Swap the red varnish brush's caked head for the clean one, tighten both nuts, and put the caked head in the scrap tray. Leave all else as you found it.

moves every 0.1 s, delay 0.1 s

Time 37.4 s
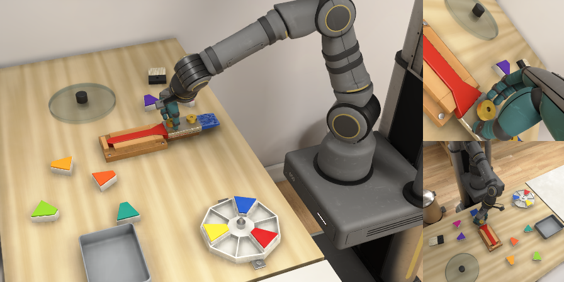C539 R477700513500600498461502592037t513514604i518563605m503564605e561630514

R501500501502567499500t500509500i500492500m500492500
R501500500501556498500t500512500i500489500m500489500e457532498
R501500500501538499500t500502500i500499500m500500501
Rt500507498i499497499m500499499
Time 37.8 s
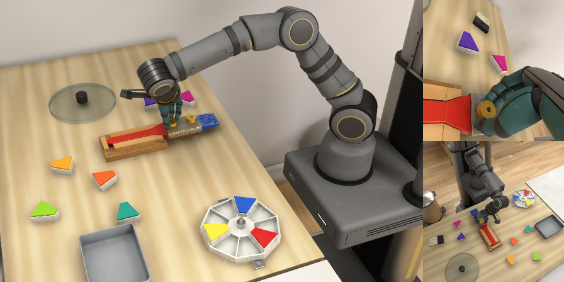C539 R477700513499600499533501594024t513521605i518557605m503558605e544640514

Rt501511497i499494498m500498499
Rt501516495i499489497m500494498
Rt501509498i500493499m500497500
hold
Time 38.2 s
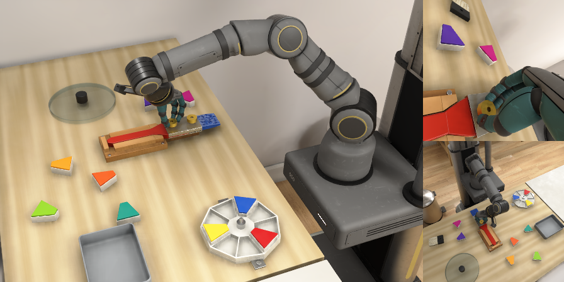C539 R477701513500600500549500587019t513525604i518556605m503557605e540643514

R500500500500498500500m501497499
R500500500500486500500t501511497i499492498m501496499
R500500500500471500500
R500500500500453500500m500496499
R500500500500439500500t501512497i500491498e546469504
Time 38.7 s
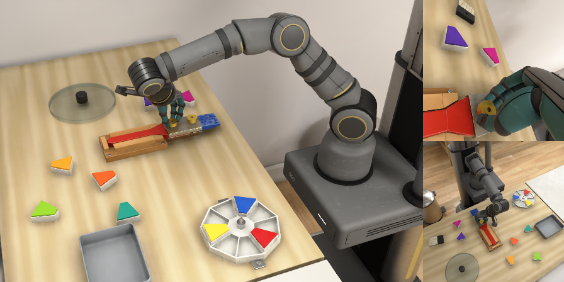C539 R477701513500600500544500590019t513525604i518556605m504556605e542641514

R500499500500431500500
R500499500500427500500
R501500499500428500500t501514496m500496499
R501500499501431500500t500515495i499491497m500495498
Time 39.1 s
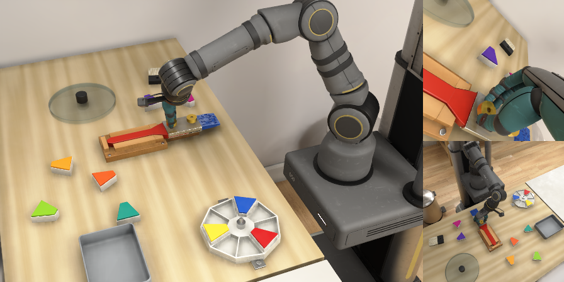C539 R477700513500600499474501597018t513525604i518555605m503556605e557632515

R501500499500437500500
R501500499500443500500
R501500500500448500500i500489497
R500500500500451501500
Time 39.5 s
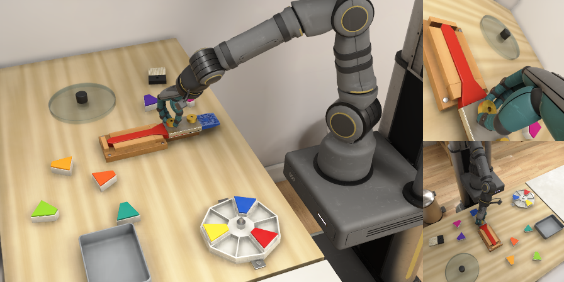C539 R477701513501600500418501557017t514526604i517556605m503556605e573626510

R499500501500452501500
R499500501499453501500
R499500501499453501500
R498499501499452501500
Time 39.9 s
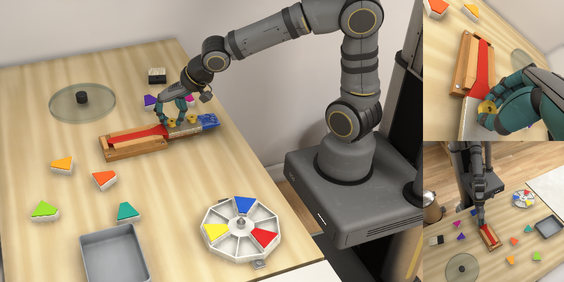C539 R478701513501600501400501509017t513526604i518556605m503556605e577626509

R498499501499451501500
R498499500498449501500
R498499500498445501500e474511542
R498499500498440500500
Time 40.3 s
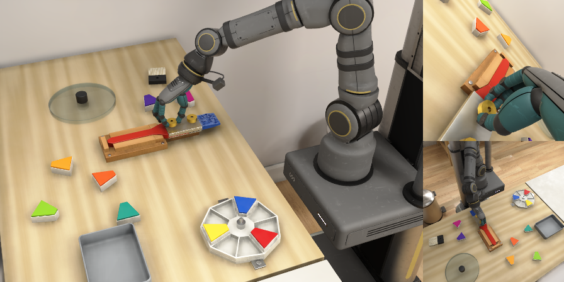C539 R478701513500600501409501459017t514526604i518555605m503556605e573626514

R498499500498434500500
R499499500499429500500
R499499501499426500500
R499500501499426500500
